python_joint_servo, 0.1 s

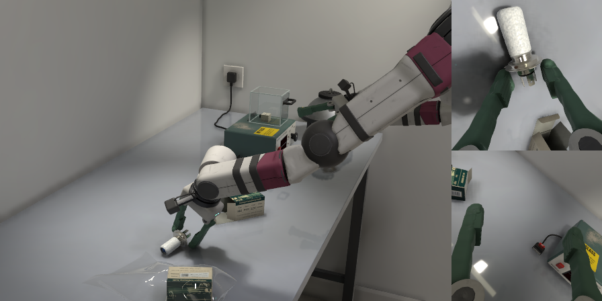R joints -10 33 89 -75 34 -90, 452 -278 183, 81 49 -32, 55 -83 14, 100. L joints 39 15 31 -149 48 -115, 589 201 29, 41 -15 -90, 88 -19 43, 36. Torso joints 828. Camera 76 1255 650, 35 -87 -34, -92 -38 3
right.servo_j([-0.176, 0.569, 1.552, -1.303, 0.599, -1.563])
right.gripper.move(0.100)
left.servo_j([0.677, 0.267, 0.540, -2.596, 0.830, -2.009])
left.gripper.move(0.036)
torso.move(0.828)

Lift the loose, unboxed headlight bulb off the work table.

right.gripper.move(0.060)
left.servo_j([0.678, 0.268, 0.539, -2.594, 0.830, -2.013])
left.gripper.move(0.000)
